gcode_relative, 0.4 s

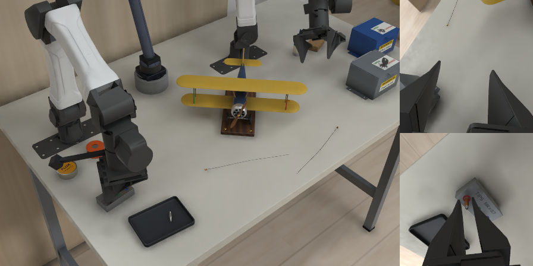R 331 -348 839, 1 1 -100, -93 37 0, 17. L 307 360 909, 58 -45 -68, -81 -41 -42, 75. Camera 1027 -638 1665, -58 47 -66, 63 78 0

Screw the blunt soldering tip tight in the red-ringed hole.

T1 G91 G1 X-0.7 Y2.4 Z0.1 A-0.3 B-0.2 C37.7 S17.3
